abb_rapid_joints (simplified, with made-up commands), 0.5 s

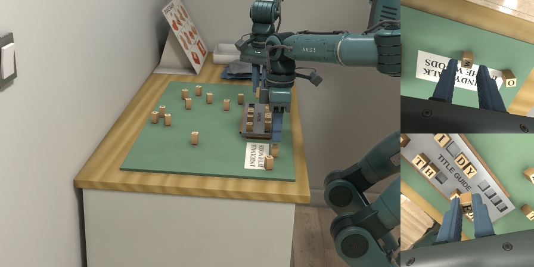R joints 101 8 -109 88 -78 73 14, 440 26 95, 0 1 -100, 89 -46 -1, 15. L joints 87 67 -98 116 84 -80 -127, 396 292 66, 0 0 -100, -5 100 0, 27. Torso joints 246. Base. Camera 434 1583 562, 10 -93 -36, -99 -12 2
T_ROB_R: MoveAbsJ [100.6,7.6,-109.1,87.8,-78.0,72.6,13.9], v10, fine, tool0;
T_ROB_R: g_MoveTo 14.9;
T_ROB_L: MoveAbsJ [86.8,66.7,-98.3,116.2,83.7,-80.4,-126.9], v10, fine, tool0;
T_ROB_L: g_MoveTo 26.9;
Set_torso [245.7];
Set_base [0.0,0.0,0.0];

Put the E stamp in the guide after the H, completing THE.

T_ROB_R: MoveAbsJ [97.4,2.1,-107.6,86.9,-80.8,72.7,-7.6], v100, fine, tool0;
T_ROB_R: g_MoveTo 11.0;
T_ROB_L: MoveAbsJ [86.7,66.6,-98.3,116.2,83.6,-80.4,-126.8], v10, fine, tool0;
